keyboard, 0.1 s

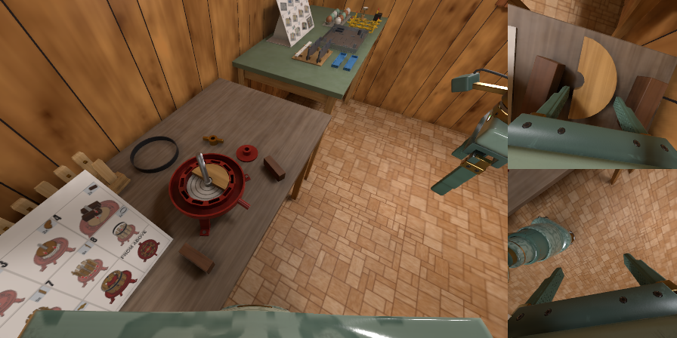R 376 308 234, -1 100 1, 72 0 69, 110. L -695 609 68, -9 98 -17, -88 0 48, 82. Base. Camera 631, 0 80 61, 100 0 0

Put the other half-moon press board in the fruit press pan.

-
